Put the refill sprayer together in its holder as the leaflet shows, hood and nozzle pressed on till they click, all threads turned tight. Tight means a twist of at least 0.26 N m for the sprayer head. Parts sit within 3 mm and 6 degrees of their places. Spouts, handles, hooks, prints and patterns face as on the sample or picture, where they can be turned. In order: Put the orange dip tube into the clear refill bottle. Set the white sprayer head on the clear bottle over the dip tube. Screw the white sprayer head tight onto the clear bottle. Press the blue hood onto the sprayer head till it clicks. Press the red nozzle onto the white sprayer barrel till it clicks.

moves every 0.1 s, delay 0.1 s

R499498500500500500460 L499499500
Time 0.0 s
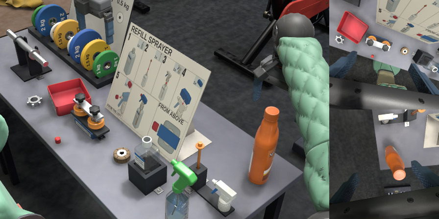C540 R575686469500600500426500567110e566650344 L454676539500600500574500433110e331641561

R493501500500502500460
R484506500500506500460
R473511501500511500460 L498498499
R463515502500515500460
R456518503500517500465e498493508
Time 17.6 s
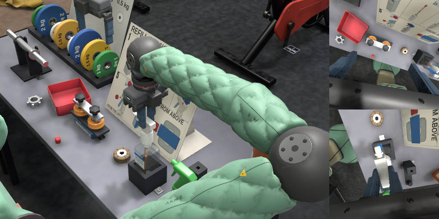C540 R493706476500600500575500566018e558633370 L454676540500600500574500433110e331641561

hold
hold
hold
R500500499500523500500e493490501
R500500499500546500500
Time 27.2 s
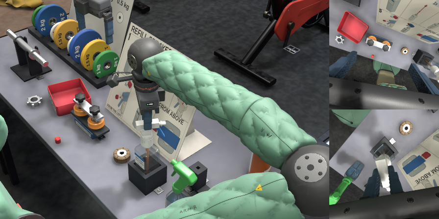C540 R493707476500600500482500598018e566646373 L454676540500600500574500433110e331641561

R500499498500540499500e493486498
R500499498500530500500
R500499498500512499500
hold
R500499499
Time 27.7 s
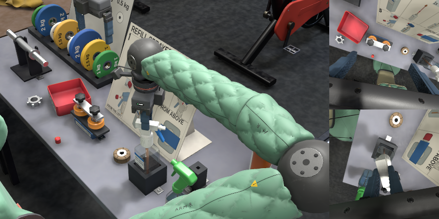C540 R493707476500600501523499597018e563641372 L454676540500600500574500433110e331641561

R500499499500503500500
R500499498500522500500e495492501
R500499498500540500500
R499499498500531499500
hold
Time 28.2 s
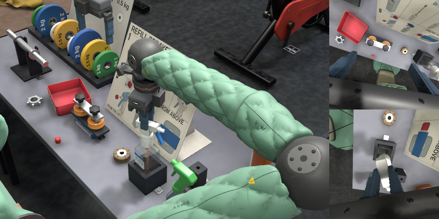C540 R493707476499600501551500586018e561638370 L454676540500600500574500433110e331641561

hold
hold
R500499498500523500500e493490501
R500499498500543500500
R499499498500533499500
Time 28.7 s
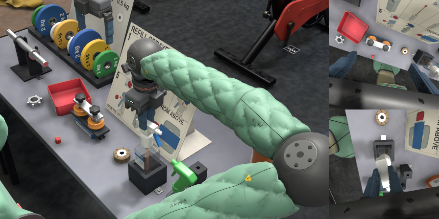C540 R493707476500600501570500572018e559635370 L454676540500600500574500433110e331641561

hold
R500499498499502500500
hold
hold
R499499498499523500500e491488503
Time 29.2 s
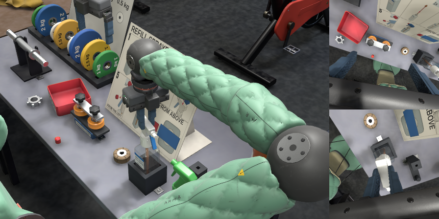C540 R493707476500600501587500549018e557631369 L454676540500600500574500433110e331641561

R499499498499542500500
R499499498499532499500
R499499498499513500500
hold
hold
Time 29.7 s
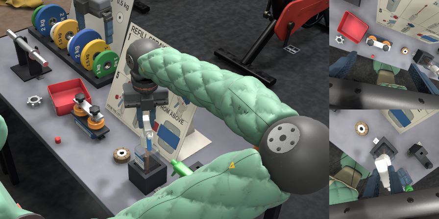C540 R493707476500600500599500514019e553626368 L454676540500600500574500433110e331641561

R499499497500492500500e503504505
R499499497500479500500
R500499498500471500500
R501499499500470500500e512517508
R500499499500480501500
